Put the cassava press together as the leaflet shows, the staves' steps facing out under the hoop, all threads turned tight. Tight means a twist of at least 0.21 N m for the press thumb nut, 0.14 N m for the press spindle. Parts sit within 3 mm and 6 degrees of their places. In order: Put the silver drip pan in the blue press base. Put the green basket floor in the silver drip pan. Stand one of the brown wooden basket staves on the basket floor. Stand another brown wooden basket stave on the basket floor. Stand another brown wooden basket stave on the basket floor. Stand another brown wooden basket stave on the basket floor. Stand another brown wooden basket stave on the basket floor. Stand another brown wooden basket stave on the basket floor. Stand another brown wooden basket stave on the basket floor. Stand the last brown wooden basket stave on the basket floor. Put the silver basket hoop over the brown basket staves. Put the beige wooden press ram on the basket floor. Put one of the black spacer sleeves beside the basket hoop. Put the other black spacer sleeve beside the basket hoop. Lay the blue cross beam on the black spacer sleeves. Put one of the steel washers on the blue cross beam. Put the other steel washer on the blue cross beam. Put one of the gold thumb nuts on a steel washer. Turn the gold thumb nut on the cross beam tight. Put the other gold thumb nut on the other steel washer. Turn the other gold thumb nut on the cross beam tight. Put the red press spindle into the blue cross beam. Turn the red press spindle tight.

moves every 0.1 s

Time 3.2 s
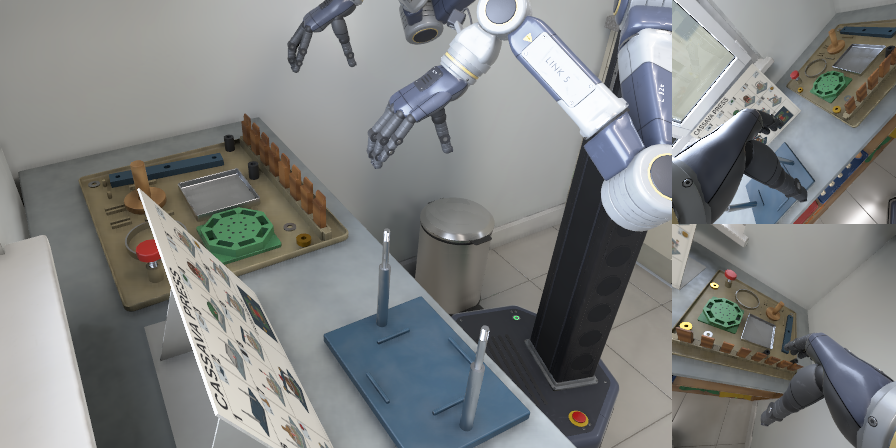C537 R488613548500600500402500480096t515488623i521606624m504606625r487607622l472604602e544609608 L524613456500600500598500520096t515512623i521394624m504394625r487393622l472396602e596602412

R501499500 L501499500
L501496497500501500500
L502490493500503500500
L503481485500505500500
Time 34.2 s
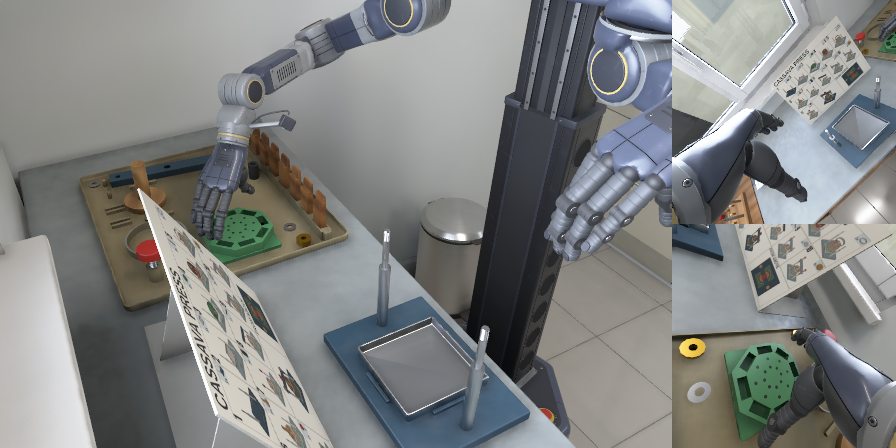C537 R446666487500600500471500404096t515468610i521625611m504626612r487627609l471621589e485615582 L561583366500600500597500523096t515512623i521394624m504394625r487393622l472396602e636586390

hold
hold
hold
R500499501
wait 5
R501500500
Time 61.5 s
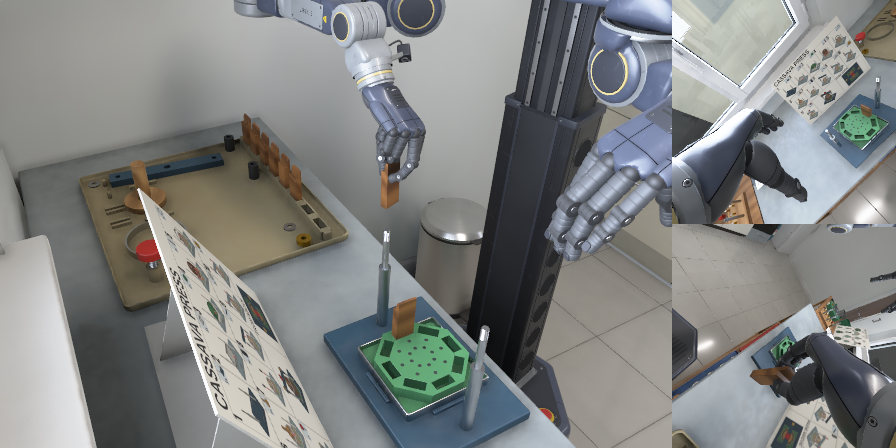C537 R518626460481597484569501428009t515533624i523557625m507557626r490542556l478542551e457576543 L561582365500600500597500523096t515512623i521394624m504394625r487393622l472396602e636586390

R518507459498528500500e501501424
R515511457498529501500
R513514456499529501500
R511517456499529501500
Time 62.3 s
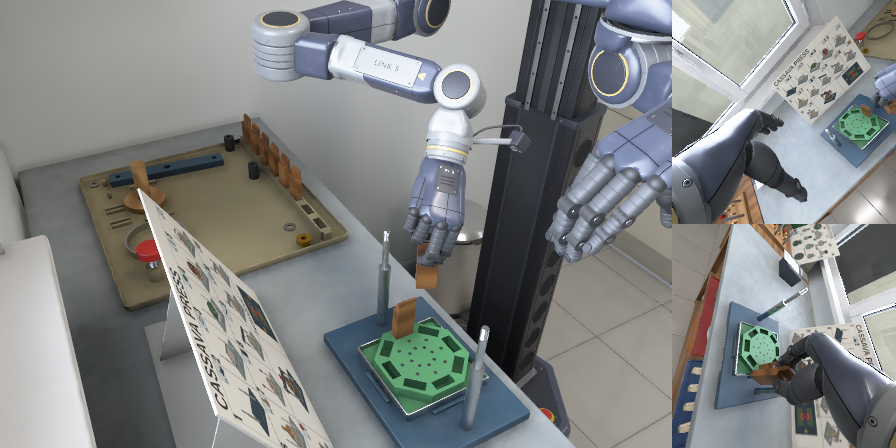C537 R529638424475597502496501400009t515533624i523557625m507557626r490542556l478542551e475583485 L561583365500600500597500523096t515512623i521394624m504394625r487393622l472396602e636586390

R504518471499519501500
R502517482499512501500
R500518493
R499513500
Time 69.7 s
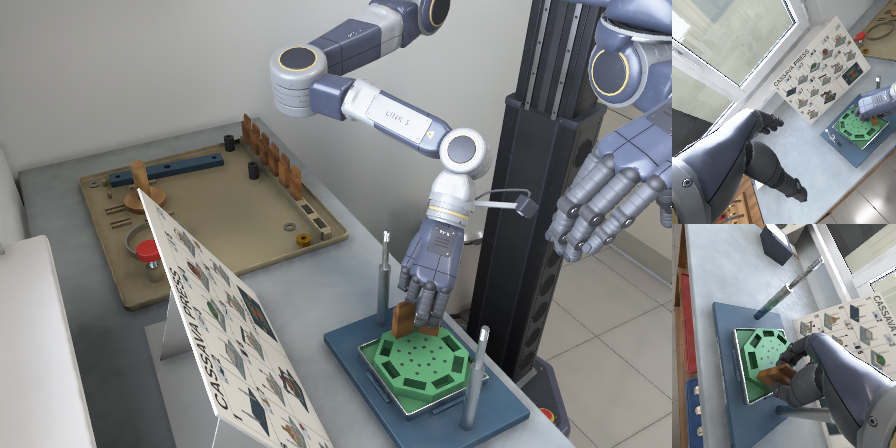C537 R529655413484599503472498404022t514528624i524564626m507565626r490541561l478540554e480594482 L561583365500600500597500523096t515512623i521394624m504394625r487393622l472396602e636586390

R500455512500501500500t500499500i500502500m500501499r500499505l501499504e494477501
R500450525500502499500r500500502e490478507
R499451537500502499500r500500502e485477513
R489460545500503499500r500500501l500500502e480482522
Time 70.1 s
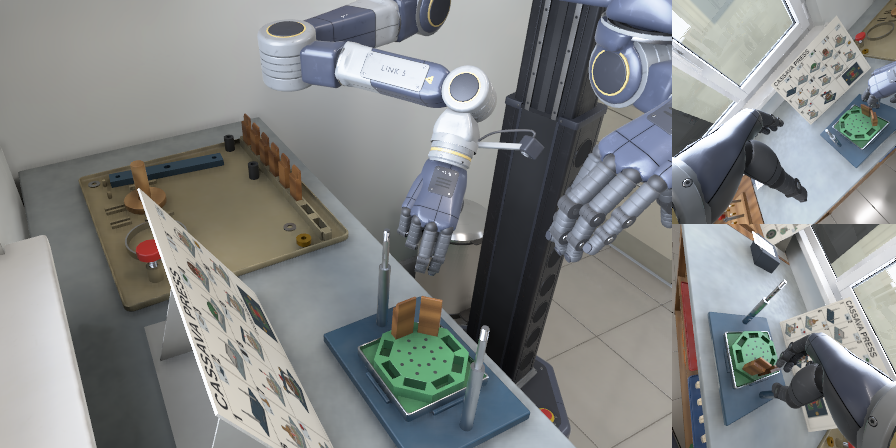C537 R529635423485599503470498405024t514527624i524566626m507566625r490540565l479539558e475584485 L562583365500600500597500523096t515512623i521394624m504394625r487393622l472396602e636586390

R478470549500504498500e474488534
R466483549500505497500e470496548
R458494548500505497500e468503562
R454498546500505497500e473506572
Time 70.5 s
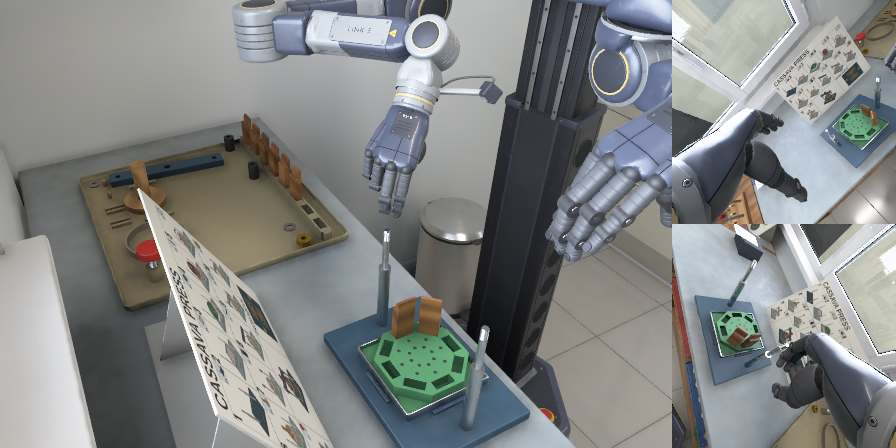C537 R518626441488599502464498407024t514527624i524566626m507566625r490540566l479539560e462581506 L561582365500600500597500523096t515512623i521394624m504394625r487393622l472396602e636586390

R453500545500505498500e481508578
R454500545500506498500e489509585
R454502545500505498500e501512590
R452505542499505498500e514513592
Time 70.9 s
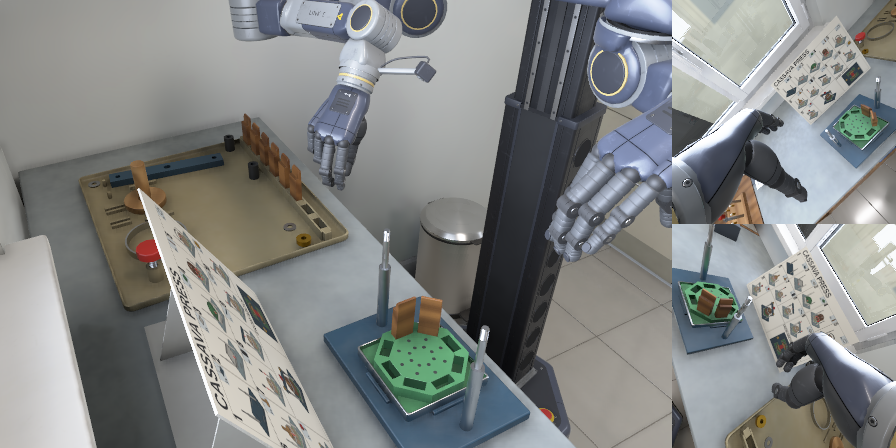C537 R494627462493600502456499410024t514527624i524566626m507566625r490540566l479539560e457586544 L561583365500600500597500523096t515512623i521394624m504394625r487393622l472396602e636586390

R450509540499505497500e527515586
R449513537499506498500e534516574
R448518534499506498500e537516560
R448522531499505498500e535514545
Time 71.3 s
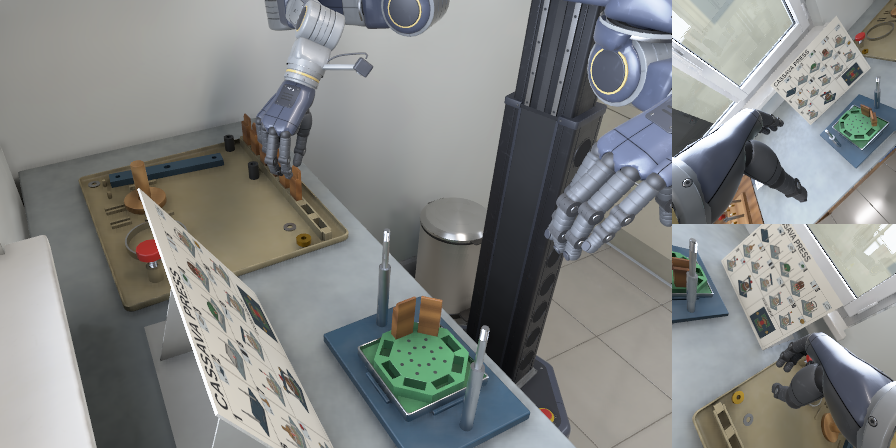C537 R472633478497600501449499414024t514527624i524566626m507566625r490540566l479539560e471593577 L561582366500600500597500523096t515512623i521394624m504394625r487393622l472396602e636586390

R449524528499504498500e529511531
R453523525499504499500
R458521522499504499500
R469516517
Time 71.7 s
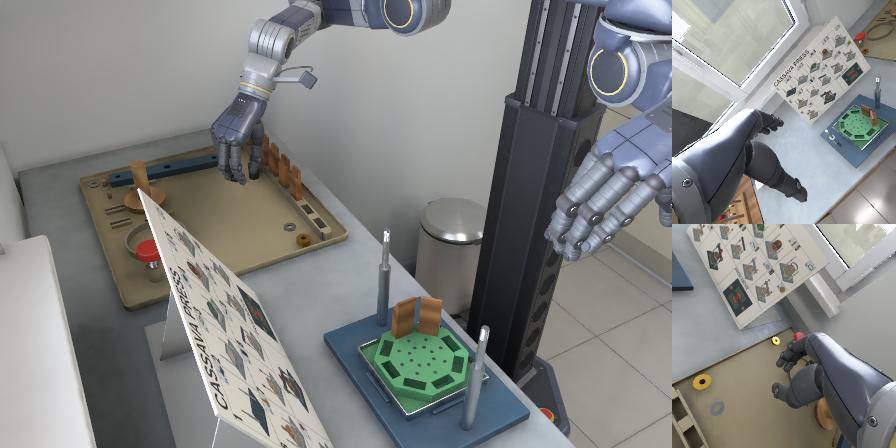C537 R451643489500600500444500417024t514527624i524566626m507566625r490540566l479539560e481598588 L561583366500600500597500523096t515512623i521394624m504394625r487393622l472396602e636586390

R480510511500502500500
R491504505
hold
R501499501
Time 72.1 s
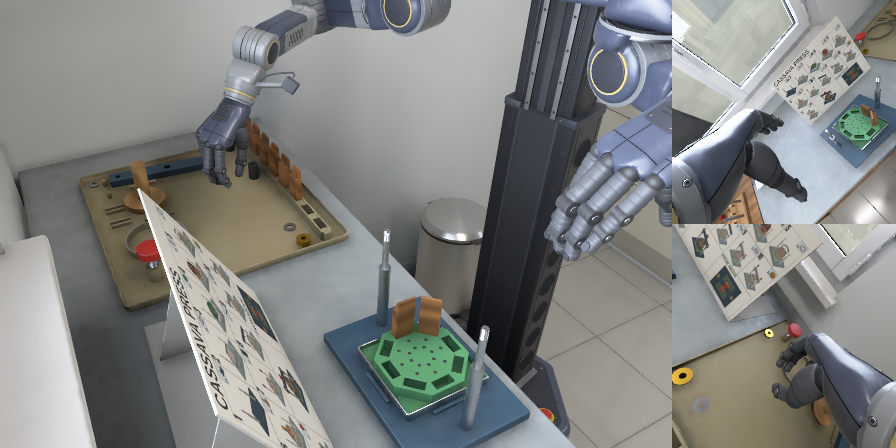C537 R445646492500600500443500418024t514527624i524566626m507566625r490540566l479539560e483599589 L561583366500600500597500523096t515512623i521394624m504394625r487393622l472396602e636586390

hold
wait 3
R501499500
hold
hold
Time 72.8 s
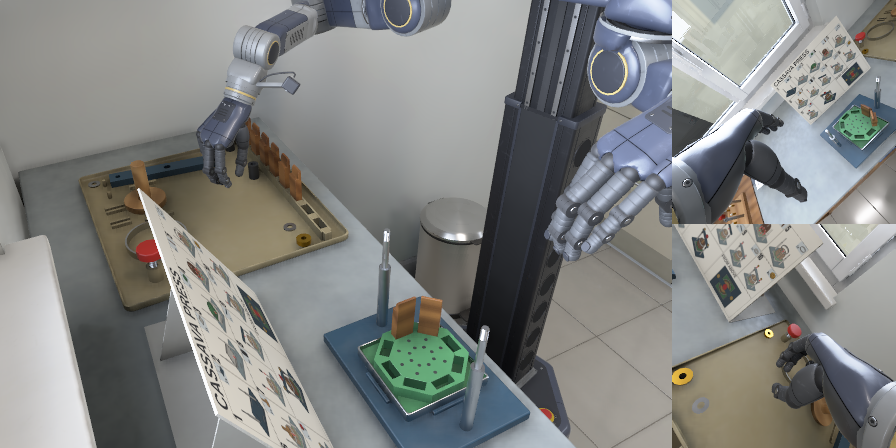C537 R446646491500600500442500418024t514527624i524566626m507566625r490540566l479539560e483599588 L561583366500600500597500523096t515512623i521394624m504394625r487393622l472396602e636586390

hold
R501500501 B500503496
B500510486
B500519471
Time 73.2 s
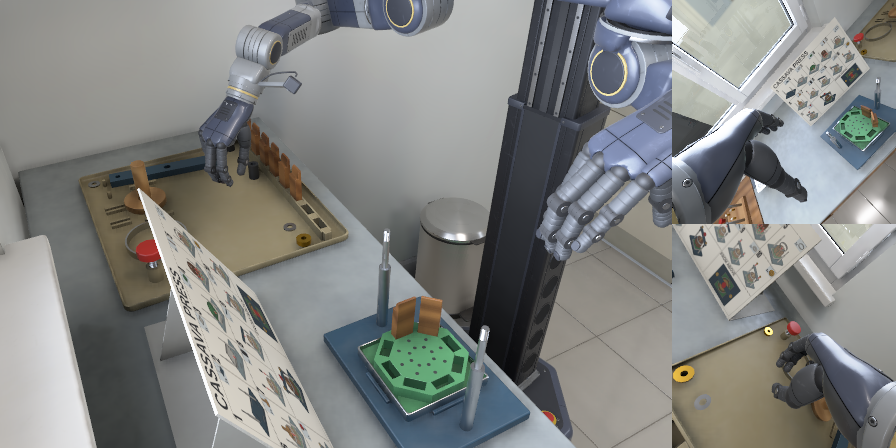C537 R447646494500600500440500420024t514527624i524566626m507566625r490540566l479539560e485599589 L558582365500600500598500520096t515512623i521394624m504394625r487393622l472396602e635586388

B501529456
B502537444
B502542436
B502545432
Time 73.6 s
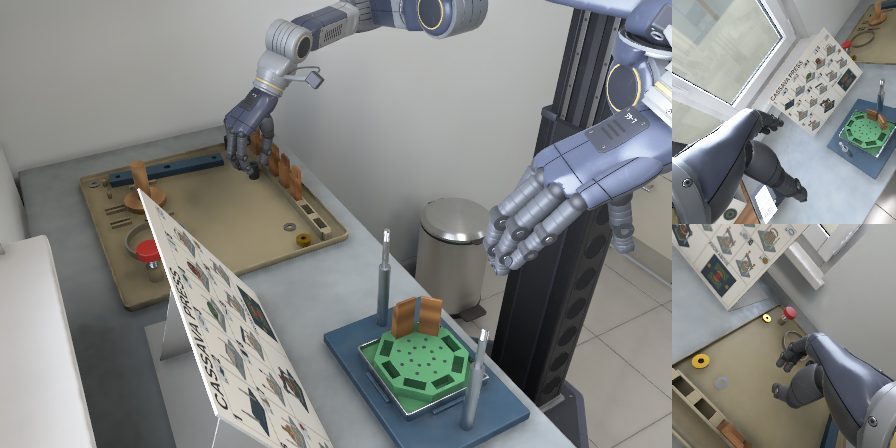C537 R457646504500600500427500432024t514527624i524566626m507566625r490540566l479539560e509599591 L544583357500600500600500503096t515512623i521394624m504394625r487393622l472396602e624586369

B502545431
B502543434
R500500501 B502538441
B502532451
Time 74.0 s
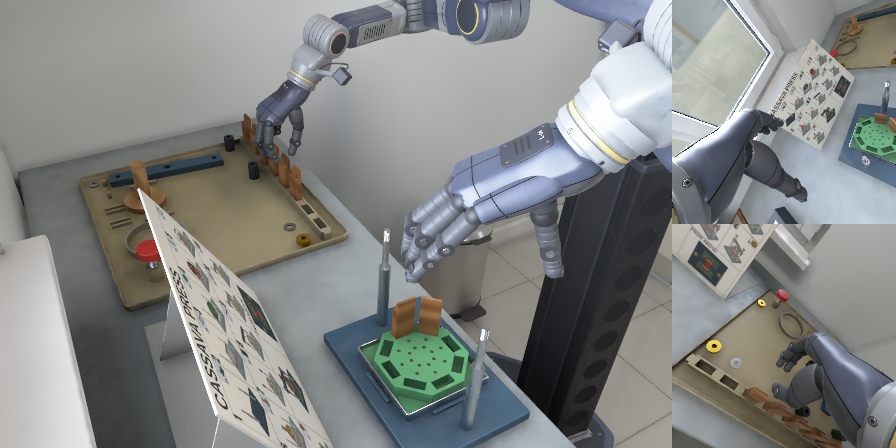C537 R469645513500600500415500447024t514527624i524566626m507566625r490540566l479539560e538599589 L526583352500600500599500483096t515512623i521394624m504394625r487393622l472396602e606586348

B501523464
B500513479
hold
hold
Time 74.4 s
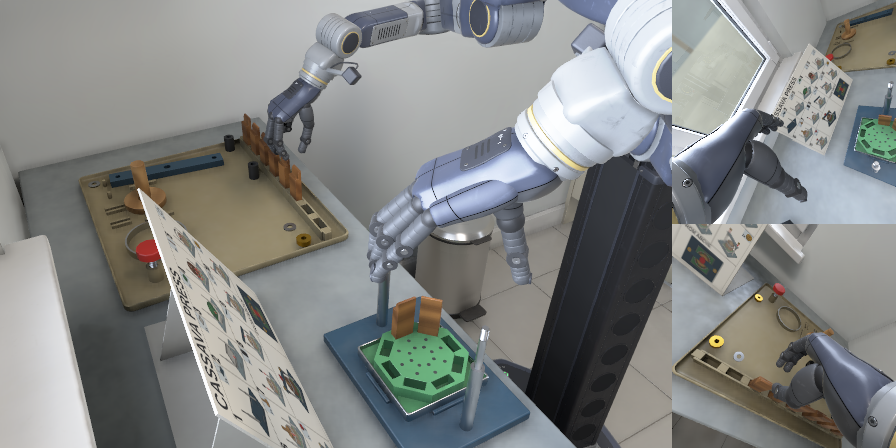C537 R473646516500600500412500452024t514527624i524566626m507566625r490540566l479539560e549599587 L521583352500600500598500478096t515512623i521394624m504394625r487393622l472396602e599586342

hold
hold
hold
hold
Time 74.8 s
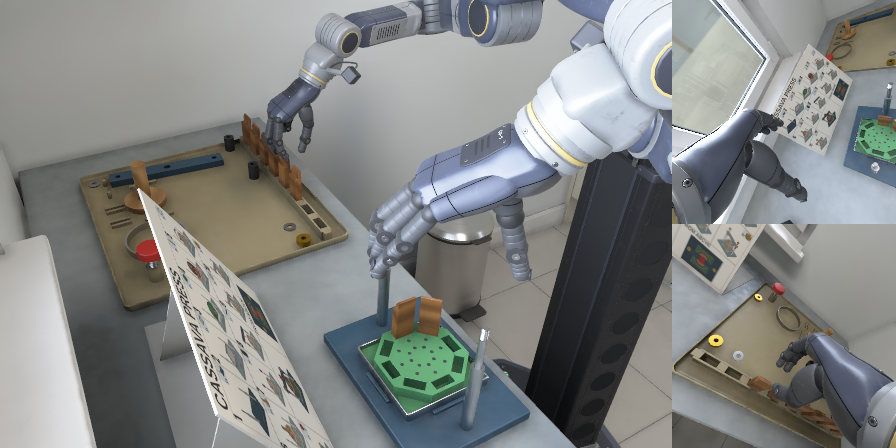C537 R472646516500600500412500452024t514527624i524566626m507566625r490540566l479539560e548599587 L521583352500600500598500478096t515512623i521394624m504394625r487393622l472396602e599586342

hold
hold
hold
hold
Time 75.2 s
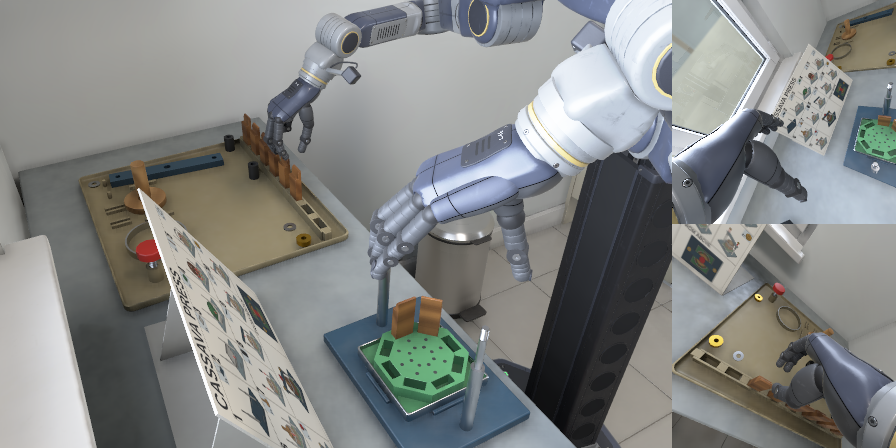C537 R472646516500600500412500452024t514527624i524566626m507566625r490540566l479539560e548599587 L521582352500600500598500478096t515512623i521394624m504394625r487393622l472396602e599586342

hold
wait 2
R502504500
R503509499
R502512500
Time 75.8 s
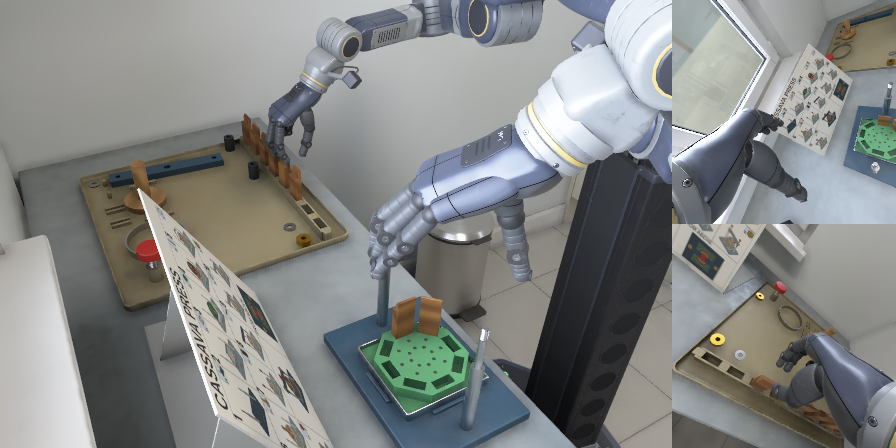C537 R473648516500600500412500452024t514527624i524566626m507566625r490540566l479539560e549600587 L521583352500600500598500478096t515512623i521394624m504394625r487393622l472396602e599586342

R501512500
R501507500
hold
hold
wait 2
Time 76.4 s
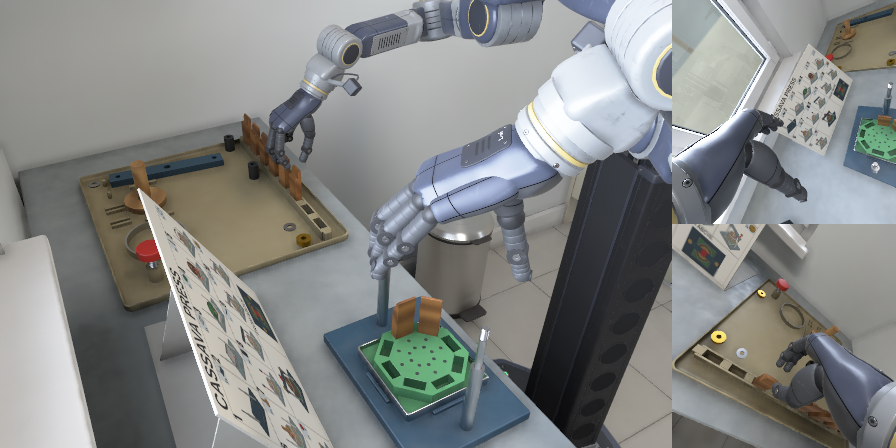C537 R473651516500600500412500452024t514527624i524566626m507566625r490540566l479539560e549602586 L521583352500600500598500478096t515512623i521394624m504394625r487393622l472396602e599586342

R501505501500501500500
R501512502
R501517502500501500500
R501520501t501504500i500495500m500497500
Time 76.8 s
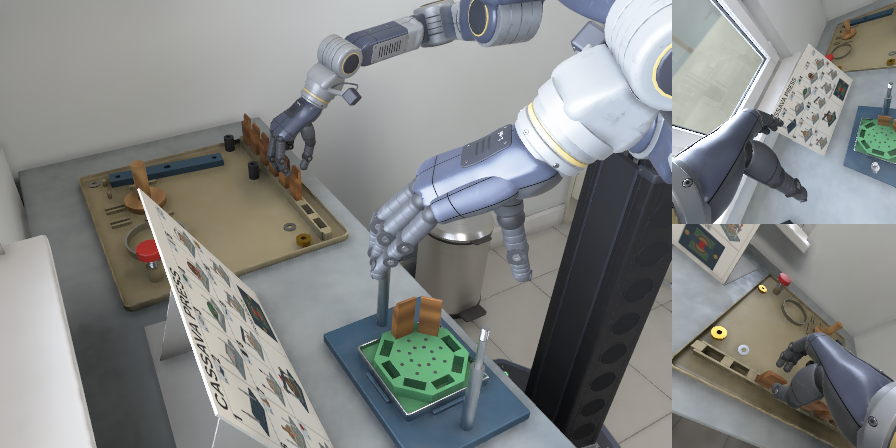C537 R473657516500600500412500453024t514527624i524566626m507566625r490540566l479539560e550605586 L521583352500600500598500478096t515512623i521394624m504394625r487393622l472396602e599586342

R501518500m500496500
R501514500t500504500i500494499m500496500e500504498
R501507501t500504500i500494499m500496500
Ri500495500m500496500
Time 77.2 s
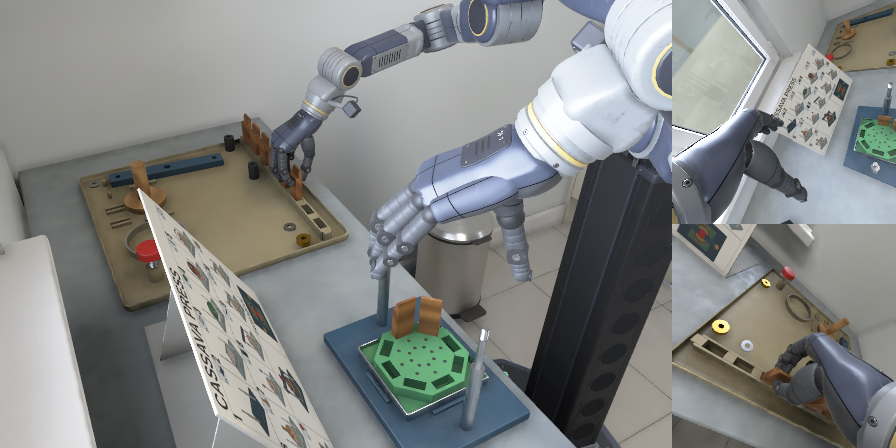C537 R473662516500600500412500453013t515532624i524559625m507561625r490540566l479539560e551608585 L521583352500600500598500478096t515512623i521394624m504394625r487393622l472396602e599586342

Rt500504500m500496500
Rt500499500i500502500m500496500
Rt500501500i500498500m499500500
Rt501507498i499495499m499498499l500500499
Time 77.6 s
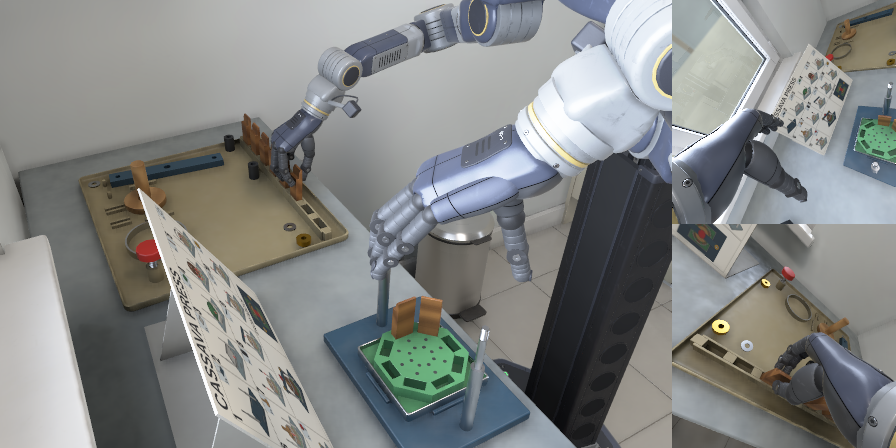C537 R473662516500600500412500453013t515531625i524559626m506559625r490540566l479539560e551608585 L521583352500600500598500478096t515512623i521394624m504394625r487393622l472396602e599586342

Rt501514496i499492498m499496498r500500497l500500497
Rt502517495i498491497m500493497l501500497
Rr500500497
Ri498491497m500493497r500500497l501501498
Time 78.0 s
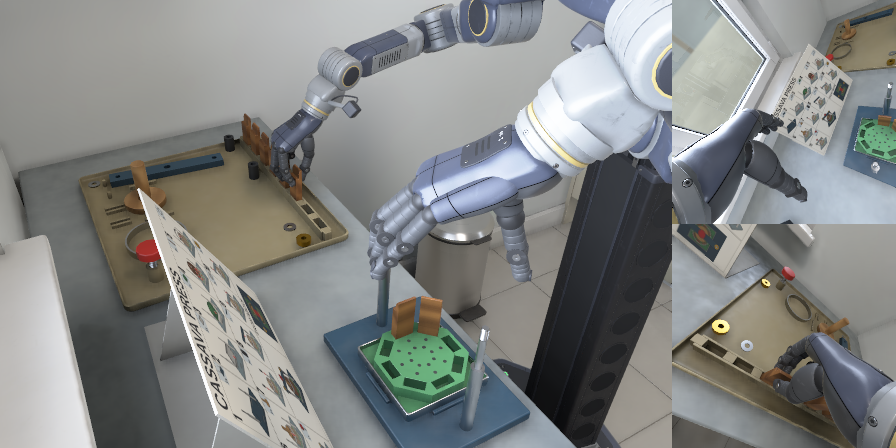C537 R473662516500600500412500453009t515534624i524558626m506559625r490540563l479539557e551608585 L521583352500600500598500478096t515512623i521394624m504394625r487393622l472396602e599586342

Rl501500498
R500500501r500500497l500500498
Rt501516495r500501497l500500498
hold
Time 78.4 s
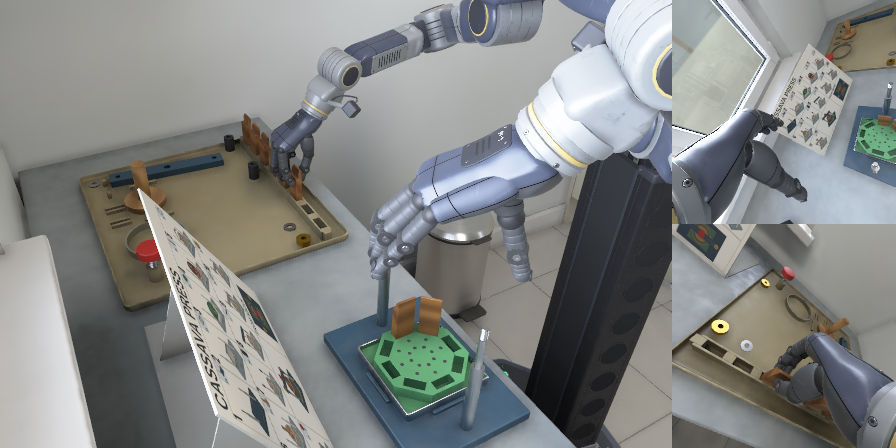C537 R473662516500600500412500453009t515534624i524558626m506558625r490540559l479540554e551608585 L521583352500600500598500478096t515512623i521394624m504394625r487393622l472396602e599586342

Rr500501498l500501498
hold
R501495501
R501488501r500501498l500501498
R502479495500498500500
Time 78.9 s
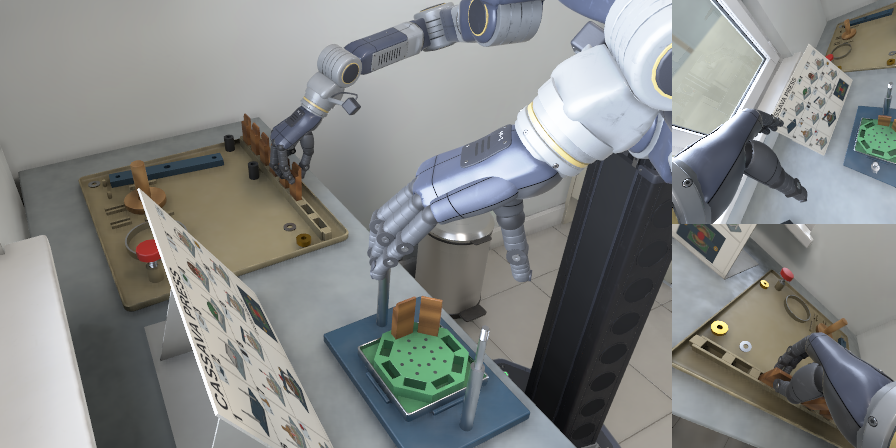C537 R473661517500600500412500453009t515534624i524558626m506559625r490541558l478541552e551606585 L521583352500600500598500478096t515512623i521394624m504394625r487393622l472396602e599586342

R504471486500495500500
R506468473500492500500r499502499
R508469459500488500500e467484494
R510470451500484500500e460483489
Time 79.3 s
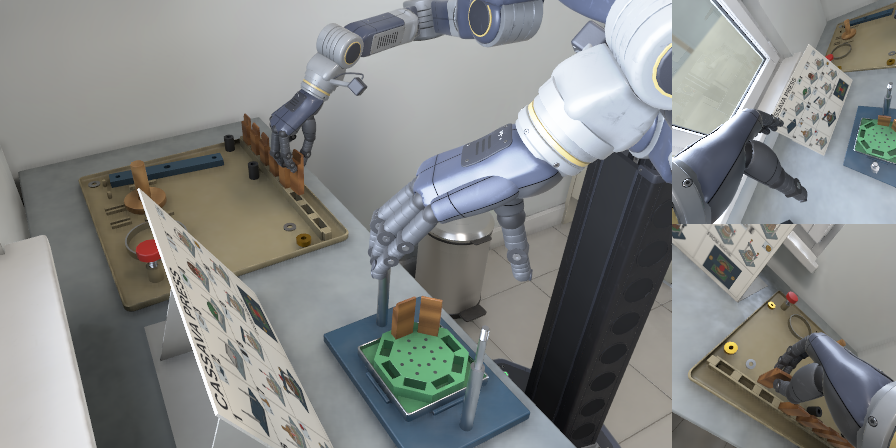C537 R475647505500600500418500443009t515534624i524558626m506559625r490543556l478542551e542600584 L521582352500600500598500478096t515512623i521394624m504394625r487393622l472396602e599586342

R510471449500483500500e458485484
R511471448500484500500e457485480
R511472449500484500500e457483475
R513474448499483500500e459485471
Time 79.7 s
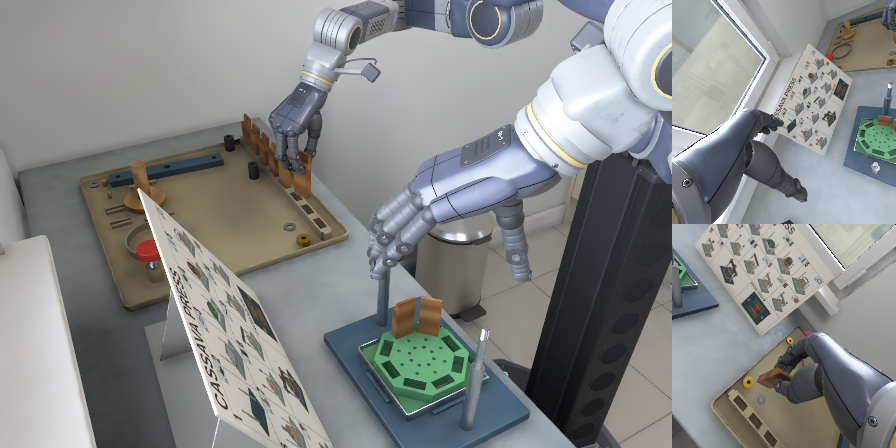C537 R480634482500600501435501424009t515534624i524558626m506559625r490543555l478542551e523593575 L521583352500600500598500478096t515512623i521394624m504394625r487393622l472396602e599586342

R515478447499482500500e461487466
R518482446500482500500e463489463
R520486446499482500500e467492459
R522491446499481500500e471496457
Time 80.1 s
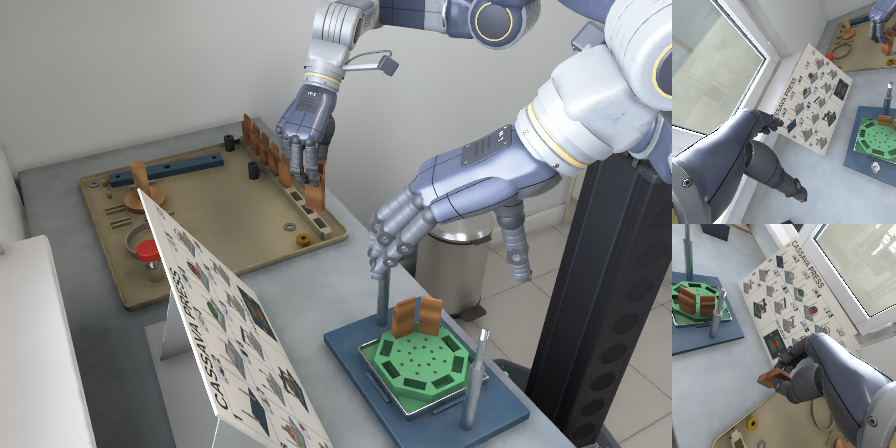C537 R487626458500600500459500409009t515534624i524558626m506559625r490543555l478542551e506587559 L521583352500600500598500478096t515512623i521394624m504394625r487393622l472396602e599586342

R524496446500481500500e473497452
R525499447500481500500e477498449
R525499447499481500500e482500449
R525498447499481500500e487502447
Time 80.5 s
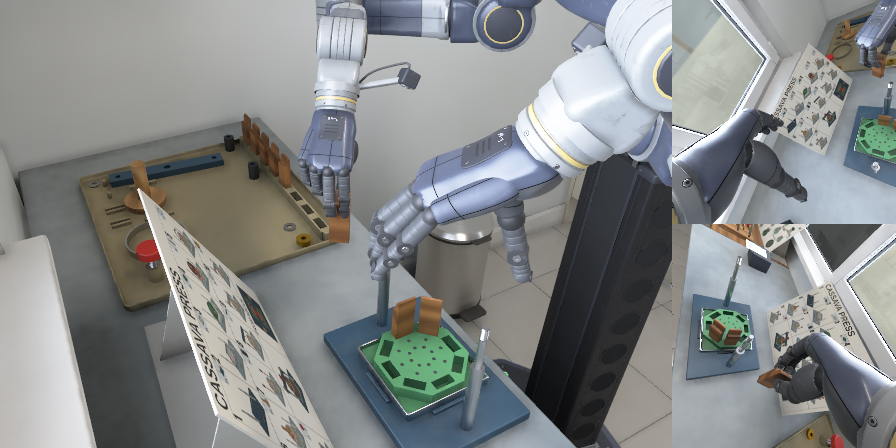C537 R498625434500600501487501401009t515534624i524558626m506559625r490543555l478542551e496586536 L521583352500600500598500478096t515512623i521394624m504394625r487393622l472396602e599586342

R526499447499481500500e491502445
R527500447499481500500e496502444
R526500448499481500500e500502444
R528505451499482500500e505504446
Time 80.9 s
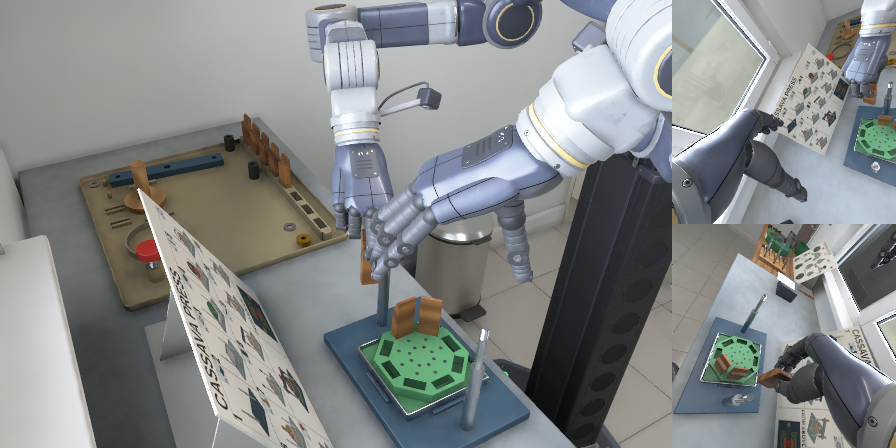C537 R509625410500600501517501401009t515534624i524558626m506559625r490543555l478542551e494586511 L521583352500600500598500478096t515512623i521394624m504394625r487393622l472396602e599586342

R532514455499482500500e510510449
R535522463499484501500e513514456
R538533475499487501500e513519467
R534535484499491500500e511518479
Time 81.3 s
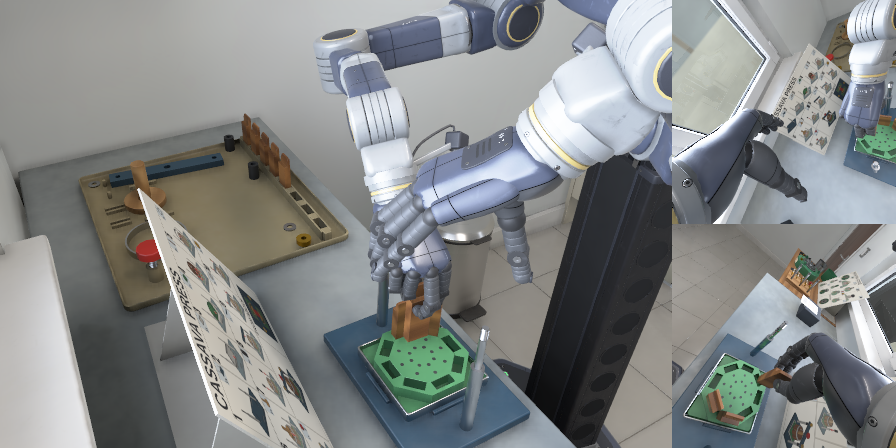C537 R525635393500600501541501409009t515534624i524558626m506559625r490543555l478542551e499592491 L521583352500600500598500478096t515512623i521394624m504394625r487393622l472396602e599586342

R527531490499494500500
R517526495499496500500
R508521498
R502514500500499500500
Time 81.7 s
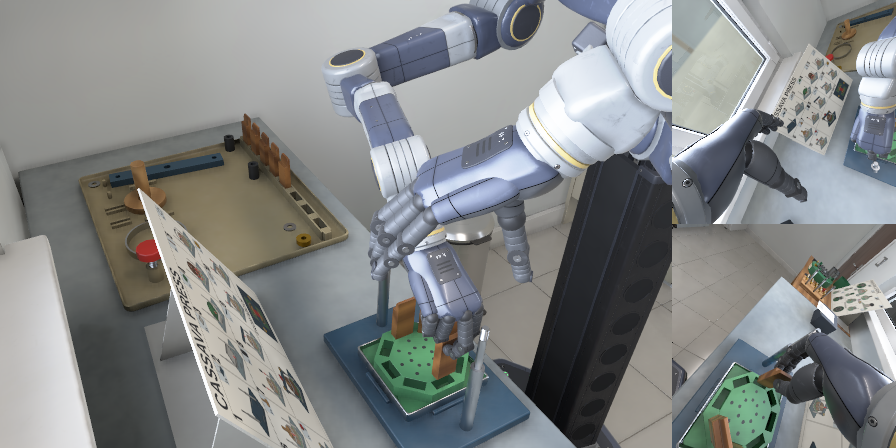C537 R533647389500600500546500411009t515534624i524558626m506559625r490543555l478542551e503598487 L521583352500600500598500478096t515512623i521394624m504394625r487393622l472396602e599586342

hold
R501500502
R501499502
hold
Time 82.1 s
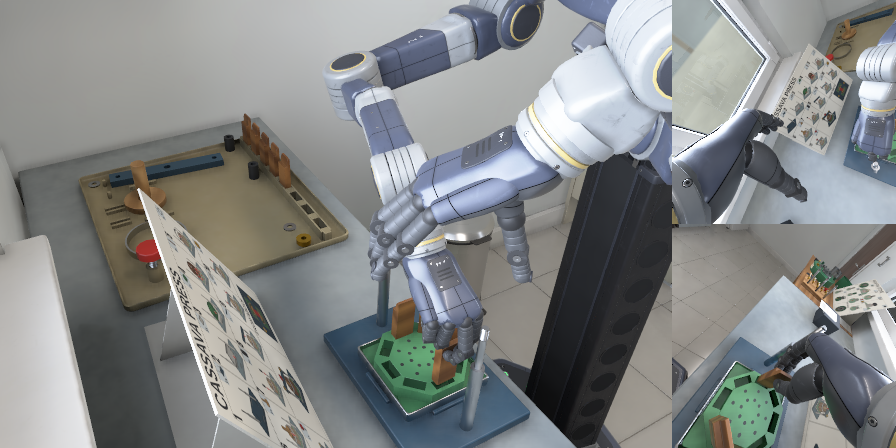C537 R533649389500600500547500412009t515534624i524558626m506559625r490543555l478542551e503599487 L521583352500600500598500478096t515512623i521394624m504394625r487393622l472396602e599586342

hold
R501500501500501500500
R501501501500503500500
R501502501500503500500
R501502501500502500500
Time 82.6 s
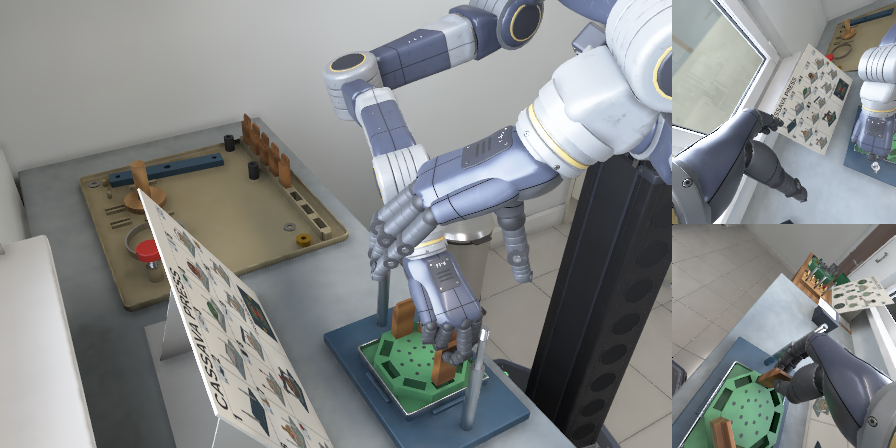C537 R533649389500600501545500411009t515534624i524558626m506559625r490543555l478542551e503599487 L521583352500600500598500478096t515512623i521394624m504394625r487393622l472396602e599586342

R501503501
R501504501
R501506502
R501508502
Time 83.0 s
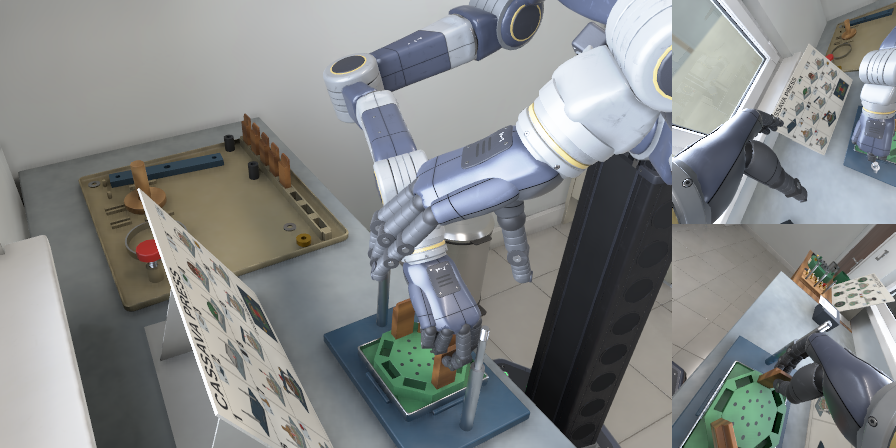C537 R533652389500600501544501410009t515534624i524558626m506559625r490543555l478542551e503600487 L521583352500600500598500478096t515512623i521394624m504394625r487393622l472396602e599586342

R501508501
R501507501e501501499
R501504501t502515495i498490496
R500501502
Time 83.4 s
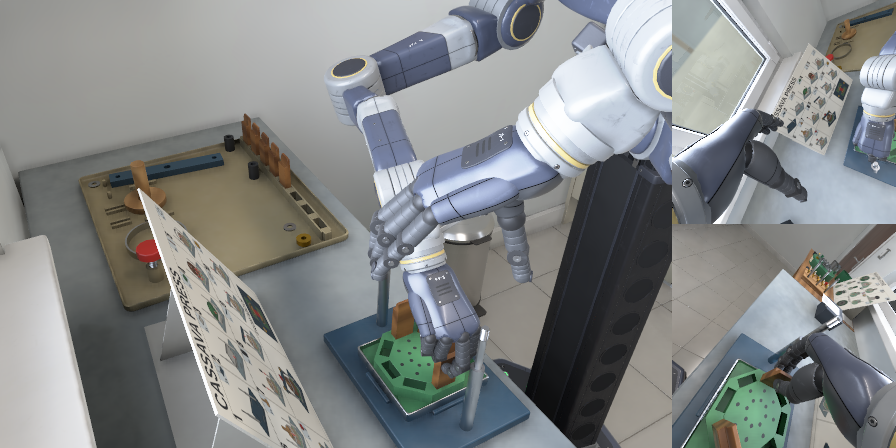C537 R533655389500600501544501410009t515534624i524558626m506559625r490543555l478542551e504601487 L521583352500600500598500478096t515512623i521394624m504394625r487393622l472396602e599586342

hold
hold
R501499501
hold
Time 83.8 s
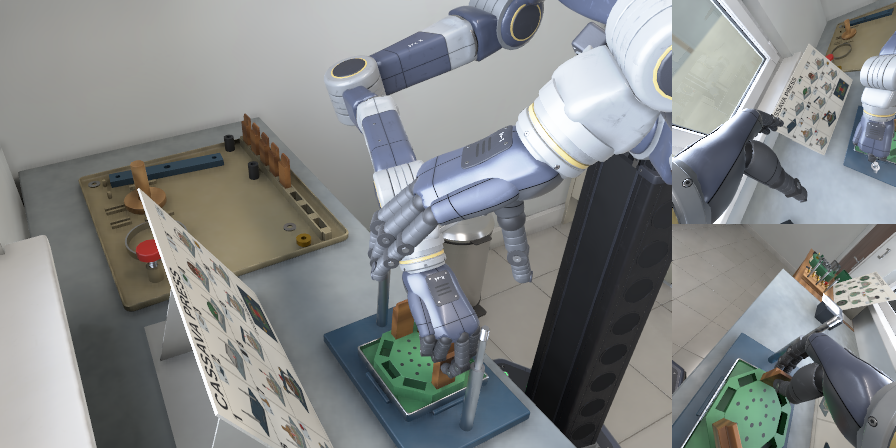C537 R533655389500600501544501410009t515534624i523557626m506558625r490543555l478542551e504601487 L521583352500600500598500478096t515512623i521394624m504394625r487393622l472396602e599586342

hold
hold
Rt501508498i499495499m500496499
R501500501t501500500i500499500m500499500
Rt500498500i500501500m500501500
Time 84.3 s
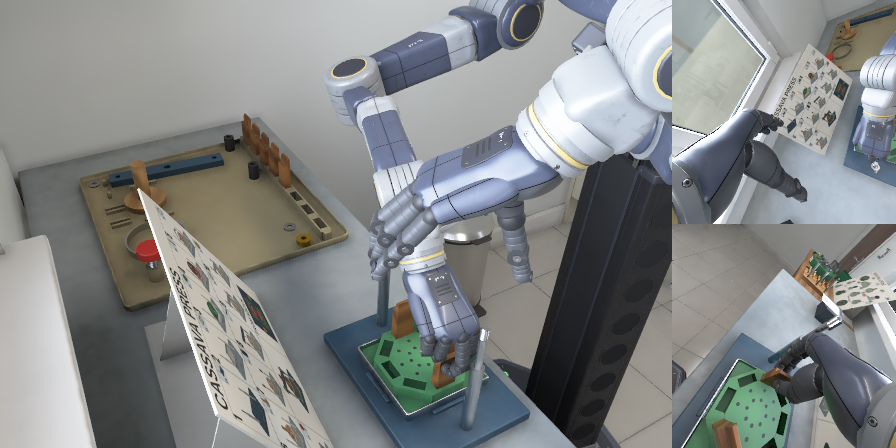C537 R533655389500600501544500410010t515533625i524558626m506559626r490543555l478542551e504601487 L521583352500600500598500478096t515512623i521394624m504394625r487393622l472396602e599586342

Rt500498500i500503500m500503500
Rt500497500i500504500m500504500
R500498502t500496500i500507500m500505500r500499502l500499501
R500491502t500497500m500506500r501496503l501497503
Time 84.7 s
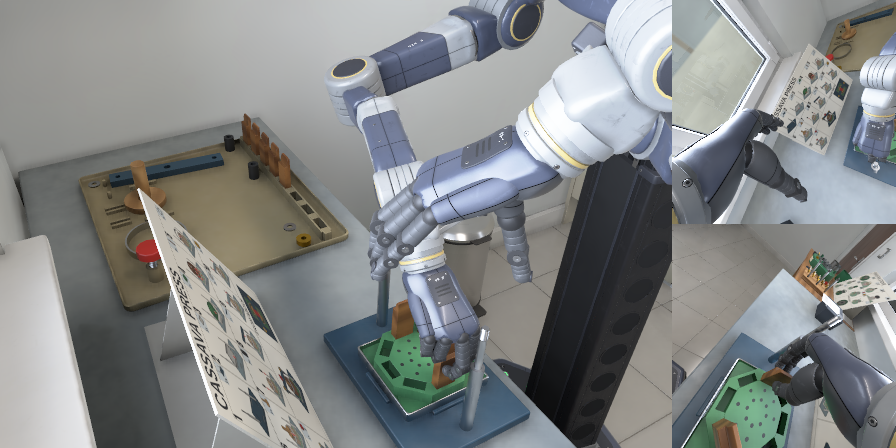C537 R533655389500600501544501410018t515529625i524562626m506562625r490543556l478541551e504602487 L521583352500600500598500478096t515512623i521394624m504394625r487393622l472396602e599586342

R501482503500501500500m500505500r500499505l501498505
R502475511500503500500i500501500m500504500r500499504
R502473522500506500500t501499500i500501500r500500506l500500502e488485519
R500477540500510500500i500501499m500501500l500501503e484486536
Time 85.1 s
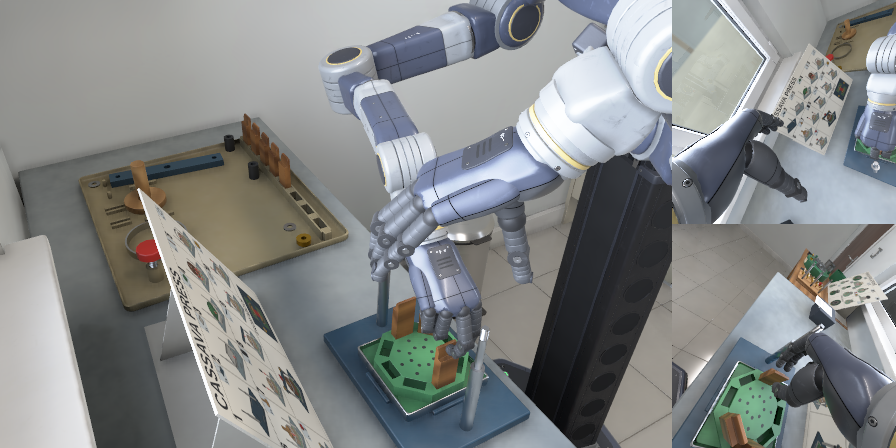C537 R533647392500600501541500409024t515528625i524566626m506567625r490541561l479539555e500597492 L521583352500600500598500478096t515512623i521394624m504394625r487393622l472396602e599586342

R500484554500513500500m500499500r500500504e484491550
R500487561500515500500l500500502e488493555
R501487563500516500500l500500501e493493557
R501487563500516500500e499494557
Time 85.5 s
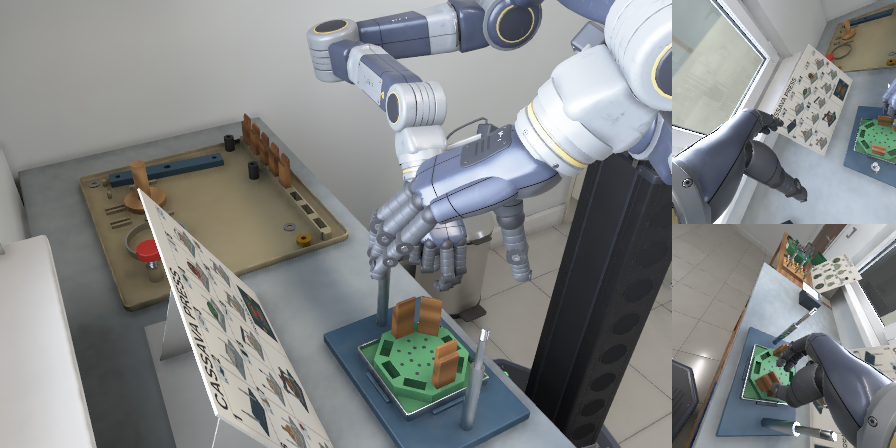C537 R532640415500600500521500402025t515527625i524567625m506567625r490540566l478540558e495593516 L521583352500600500598500478096t515512623i521394624m504394625r487393622l472396602e599586342

R499488563501516500500l501500501e504495559
R496489562501516500500e510496562
R492491562501517500500e518498565
R487493562501517499500e528498570
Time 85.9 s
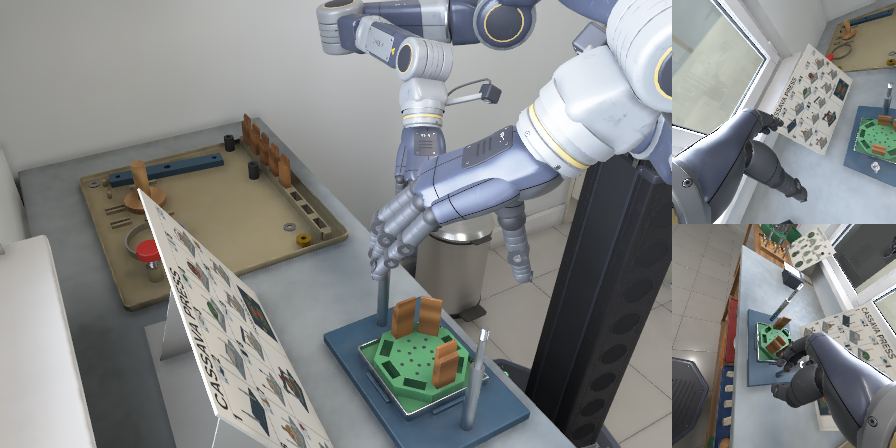C537 R530634446500600499492499400025t515527625i524567625m506567625r490540566l479540559e499592544 L521583352500600500598500478096t515512623i521394624m504394625r487393622l472396602e599586342

R483495562501517499500e540499572
R479498561501518500500e552499571
R476499559501518500500e562499565
R472501556501517500500e567499554
